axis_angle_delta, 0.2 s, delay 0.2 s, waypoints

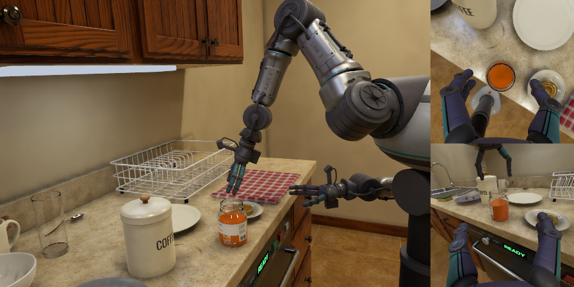R 219 182 95, 21 97 -6, 98 -21 0, 83, tips 0 -50 96, 8 49 97, -8 49 97. L 242 354 151, 12 39 -91, 96 -28 0, 71, tips 0 42 96, 8 -42 97, -8 -40 97. Camera -458 601 408, 94 -29 -21, -30 -95 -6

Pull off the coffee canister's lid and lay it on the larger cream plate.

right position: -0.1 0.0 0.1; rotation: -0.64 0.13 0.75 0.4; thumb: 0.0 0.0 0.0; index: 0.0 0.0 0.0; middle: 0.0 0.0 0.0
left position: -0.6 3.7 4.3; rotation: 0.16 0.00 -0.99 4.5; gripper: 7.4; thumb: 0.0 0.1 0.0; index: 0.0 -0.1 0.0; middle: 0.0 -0.2 0.0
